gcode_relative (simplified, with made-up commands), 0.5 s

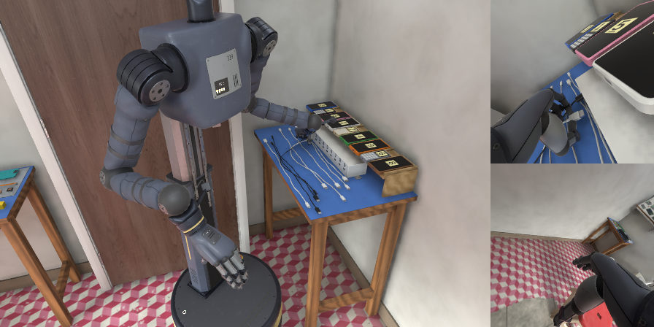R 340 -300 169, 0 0 -100, 99 17 0, 96, tips 15 -12 123, 21 106 124, 4 106 125, -13 107 122, -28 104 102. L 65 604 19, -6 18 -98, 79 -60 -16, 2, tips 18 -35 105, 19 -59 108, 6 -45 63, -10 -42 56, -22 -42 51. Base. Camera 752 -673 830, -55 64 -54, 78 62 -5

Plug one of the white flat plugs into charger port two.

T2 G91 G1 X1.4 Y2.3 Z-0.5 A-0.9 B-0.3 C1.3 S0.0
